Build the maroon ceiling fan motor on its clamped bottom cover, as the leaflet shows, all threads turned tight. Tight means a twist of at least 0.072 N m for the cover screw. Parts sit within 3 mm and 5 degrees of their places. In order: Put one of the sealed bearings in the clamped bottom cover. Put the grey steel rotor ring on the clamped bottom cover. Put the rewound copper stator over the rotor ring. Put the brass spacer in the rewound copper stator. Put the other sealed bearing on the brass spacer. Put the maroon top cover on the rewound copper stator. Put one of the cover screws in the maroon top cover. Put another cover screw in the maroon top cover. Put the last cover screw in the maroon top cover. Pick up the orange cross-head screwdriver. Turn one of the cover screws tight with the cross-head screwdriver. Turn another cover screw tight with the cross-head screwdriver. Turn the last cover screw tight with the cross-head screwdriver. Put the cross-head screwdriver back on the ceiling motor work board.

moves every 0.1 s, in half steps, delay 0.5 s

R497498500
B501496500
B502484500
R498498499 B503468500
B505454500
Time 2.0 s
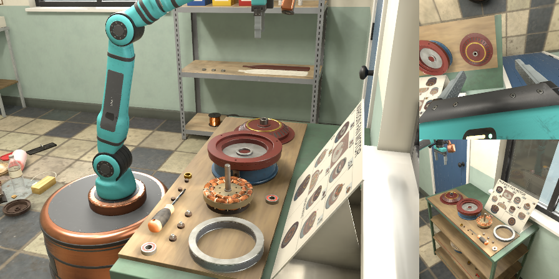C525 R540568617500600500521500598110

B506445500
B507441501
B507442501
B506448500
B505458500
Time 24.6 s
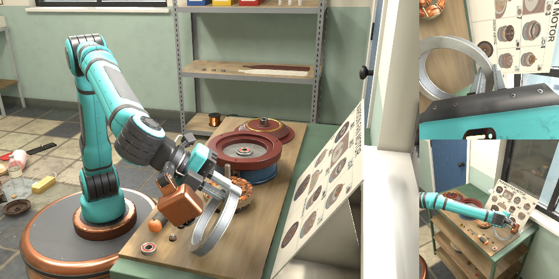C525 R508619437584554493553416496017

R517426602
R517434605
R518442611
R519450612
R518456616
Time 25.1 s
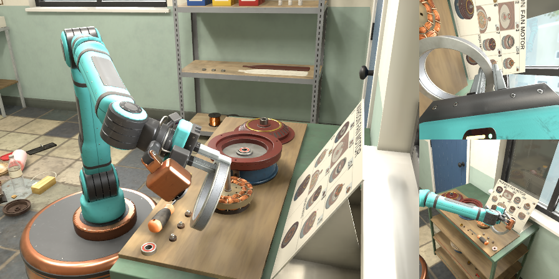C525 R506604448591542493542409496017

R518460616
R518464619
R520464618
R520466618
R520468618
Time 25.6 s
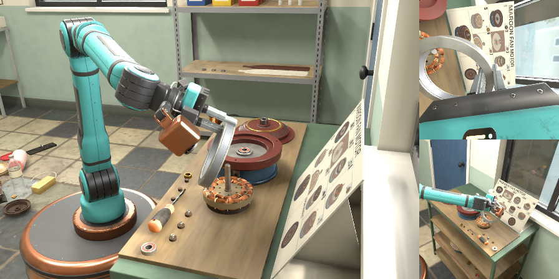C525 R510592471590542492542409496017

R518472619
R517480621
R518484619
R518494614
R514506594
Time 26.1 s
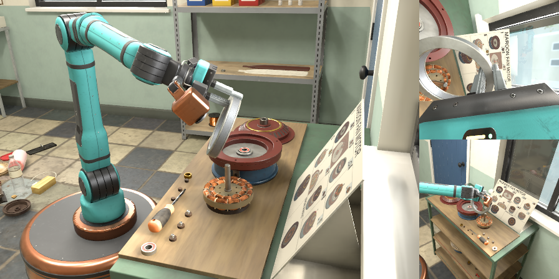C525 R515586496590542492542409496017

R509522569
R504528538
R500526516
R496514505
hold
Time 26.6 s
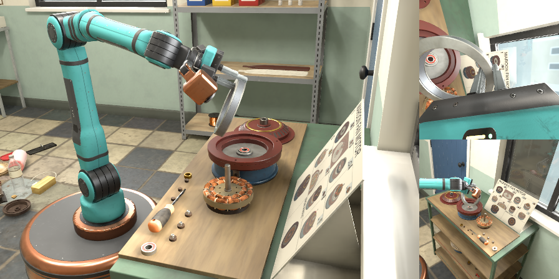C525 R520583521591542492542409496017

hold
hold
R499508502500500506500
R502520501501500508500
R504528501501500511500
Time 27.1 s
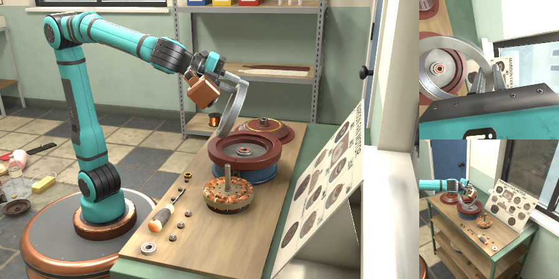C525 R521589528590542493542409497017

R507526501502500513500
R509522502501500514500
R510520501501500517500
R510516501501500517500
R510514501501500517500
R510514501500500516500
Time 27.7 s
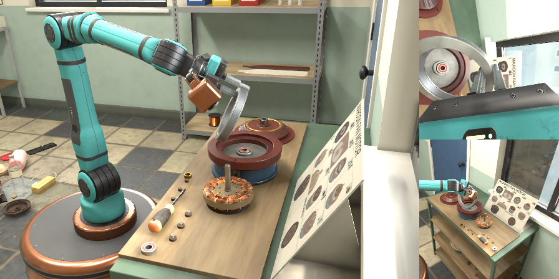C525 R522593528589545493545411496017

R510514501500500516500
R510514501501500514500
R510514501502500515500
R511514502503500518500
R514516502502500525500
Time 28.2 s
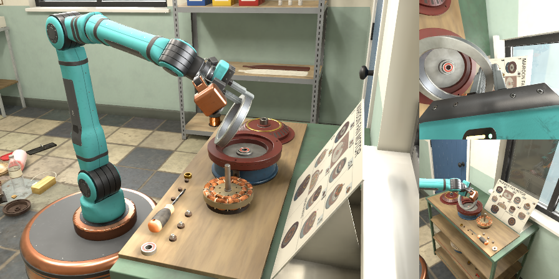C525 R525598528583555493555417495017

R520524501502500531500
R524534500503500537500
R528540498503500542500
R528544501503500545500
R527546500503500548500
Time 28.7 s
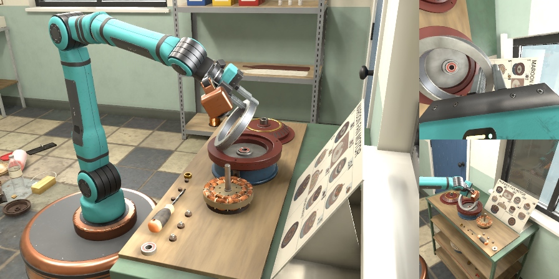C525 R528603527576564494564423494017

R523548501503498548500
R518550500505498546500
R516550500505500546500
R511546502503500542500
R509542502503500540500
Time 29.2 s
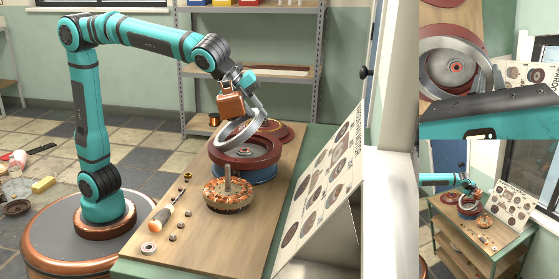C525 R533612527556583495582444493017

R503534503502500534500
R502526501503500527500
R500518503501498520500
R497508503501498514500
R497502503
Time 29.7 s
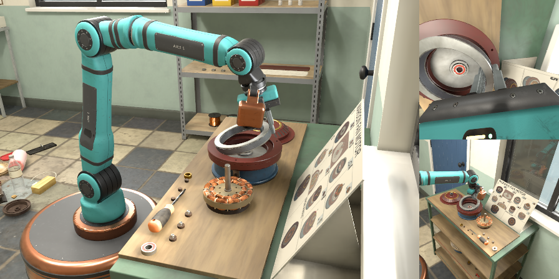C525 R538624526526597498596474492017

hold
hold
hold
R497492503500500503509
hold
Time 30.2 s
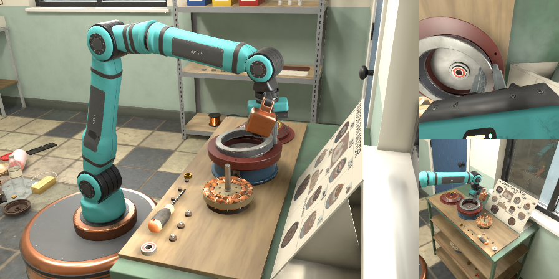C525 R539631526508600499599492492017

hold
hold
hold
R499500502500500497510
R499498502
R499498502
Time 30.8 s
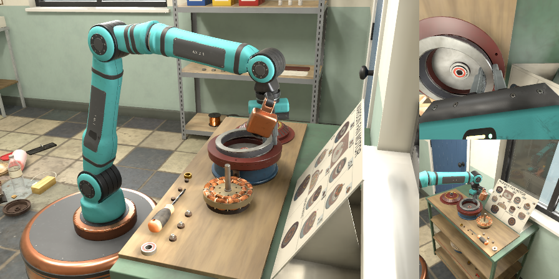C525 R539631527506600499600494492018

hold
hold
hold
R497474500
R492452493500500503500
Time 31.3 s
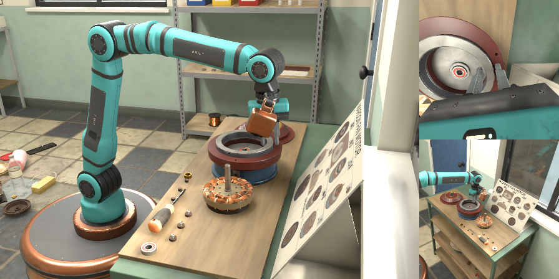C525 R539631526507600499599493492028

R471438467
R447444436500500503500
R427456410500500503500
R419466401500500506500
R419476398
R419482398500500506500
R418486397499500504500
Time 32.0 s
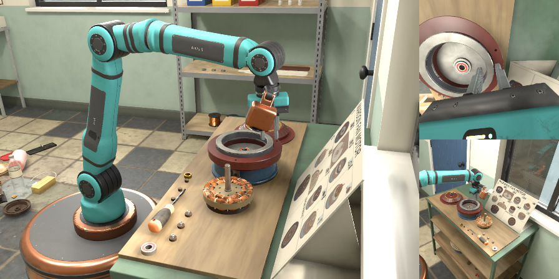C525 R537625525506600499600494492028

R418490399499500504500
R426500409499500504500
R438510425499500504500
R461522453
R483526480
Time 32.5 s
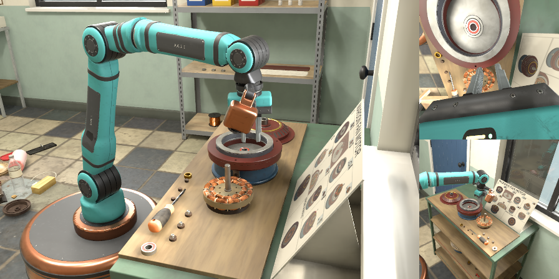C525 R521618503503600500600497492028

R494518498
hold
hold
hold
hold
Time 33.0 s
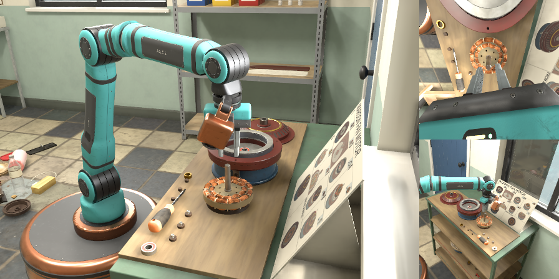C525 R506619484500600500600500492028

R500512500
R500526500
R500542500
R499548502
R499548502
R497546503
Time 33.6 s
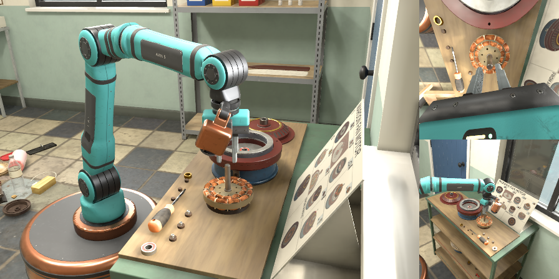C525 R506622484500600500600500492028

R500534503
R499524504
R499510502
hold
R499498502
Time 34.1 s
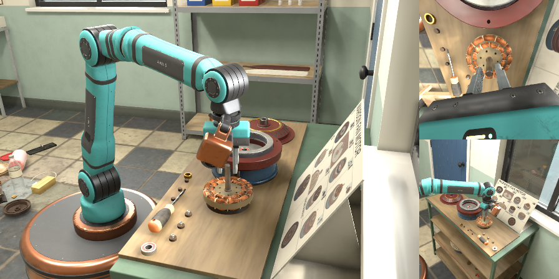C525 R506631483500600500600500492028

hold
hold
hold
R497498503500500500472
hold
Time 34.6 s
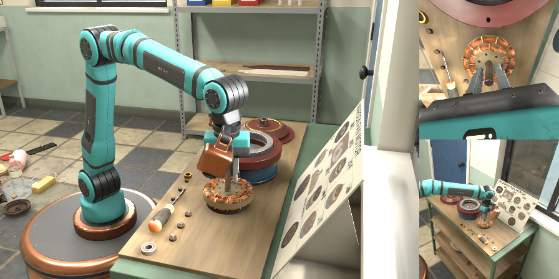C525 R506636483500600500600500492028

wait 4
R499478502500502500500
R499458502500506500500
R497424503500512500500
R498394506498518499500
R501372511498522499500
R506374524498524499500
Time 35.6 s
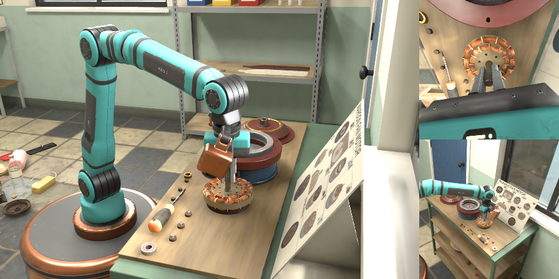C525 R506636483500600500600500492014

R515394547500526500500
R522422575500526500500
R529452597500526500500
R533472608498524499500
R532484613498524499500
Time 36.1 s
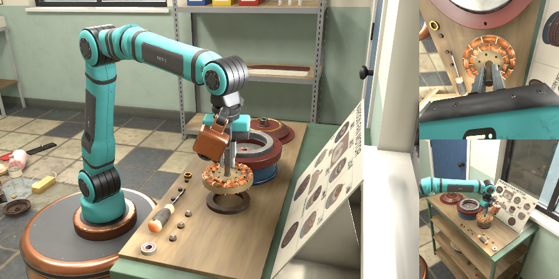C525 R506622484500600500598500482014

R532486613500524500500
R532488610500524500500
R531490604500524500500
R528494590500520500500
R521496574500516500500
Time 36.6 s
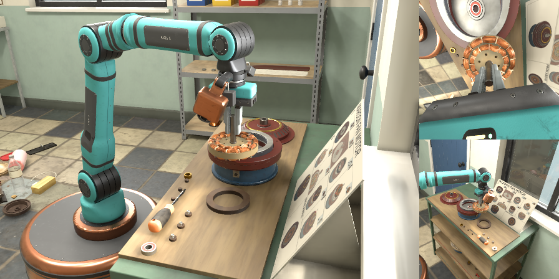C525 R511608499500600500593500463014

R513502546
R504508522500504500500
R501506508
hold
hold
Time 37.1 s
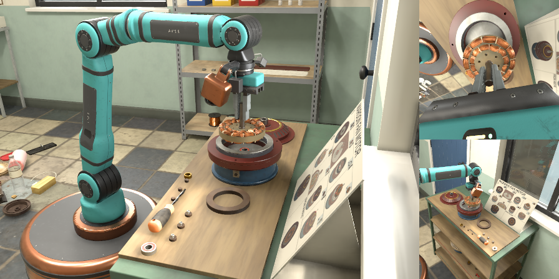C525 R518608522500600500585500447014

hold
R497500500
R497510500
R497516500
R497516503
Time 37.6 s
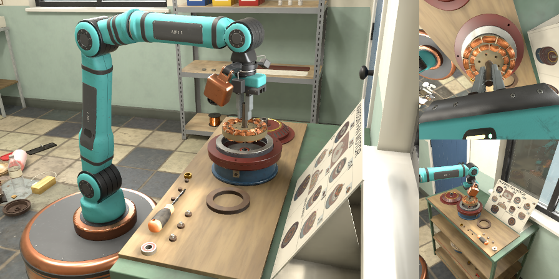C525 R520611528500600500582500443014

R497514503
R497514503
R497514503
R499512502
R497508503
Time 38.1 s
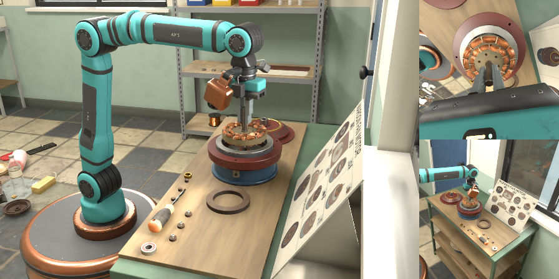C525 R520614528500600500582500443014

R497506503
R497504503
R499504502
R499498502
hold
